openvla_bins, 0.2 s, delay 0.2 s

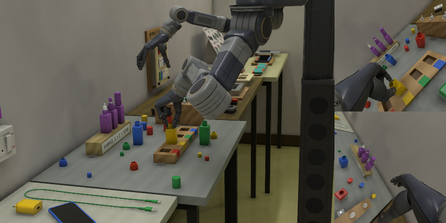R -53 -189 1991, 4 97 26, -98 8 -18, 96, tips 15 -12 123, 21 106 124, 4 106 125, -13 107 122, -28 104 102. L 12 43 1661, 7 95 30, 85 10 -51, 5, tips 15 -33 124, 16 -61 125, 7 -45 63, -10 -43 56, -22 -41 51. Base. Camera 576, -4 -96 -26

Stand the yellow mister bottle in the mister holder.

128 128 128 128 128 128 255 128 128 128 128 128 128 128 128 128 128 128 128 128 128 128 128 128 128 128 128 128 0 128 128 128 128 128 128 128 128 128 128 128 128 128 128 128 128 128 128
